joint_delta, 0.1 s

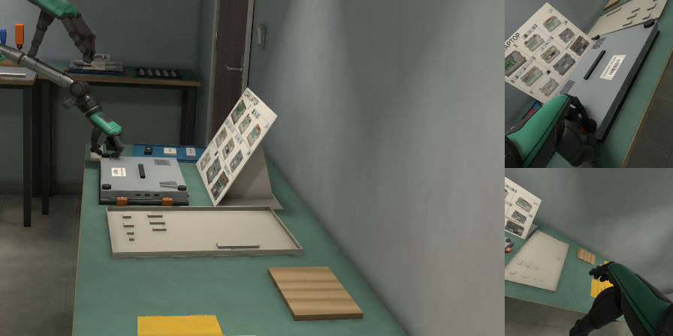R joints 7 136 40 108 121 -73 43, 438 -196 443, 0 0 -100, 100 0 0, 96, tips 15 -12 123, 21 106 124, 4 106 125, -13 107 122, -28 104 102. L joints 80 114 -93 118 97 -33 -16, 370 469 40, -1 1 -100, -97 24 1, 16, tips 17 -25 107, 18 -69 108, 7 -44 74, -10 -41 65, -21 -39 59. Torso joints 214. Base. Camera 906 -1664 658, -4 96 -27, 99 6 8

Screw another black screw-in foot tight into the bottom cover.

R500500500500500501500500 L473513513559255511862501t500500500i500500500m500500500r500500500l500500500 B500500500
